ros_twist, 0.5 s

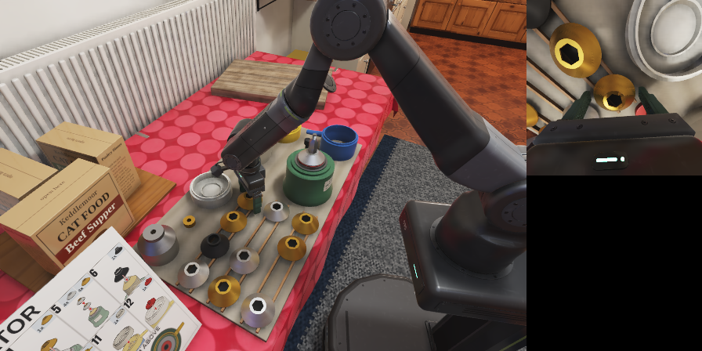R 590 -143 30, 0 0 -100, 58 -81 0, 88. Base. Camera 458 432 687, 11 -71 -69, -99 -15 0

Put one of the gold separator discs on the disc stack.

twist: {linear: {x: 0.000, y: 0.001, z: -0.001}, angular: {x: -0.01, y: -0.01, z: 0.00}}
gripper: {position: 0.064}
cmd_vel: {linear: {x: 0.000, y: 0.000}, angular: {z: 0.000}}
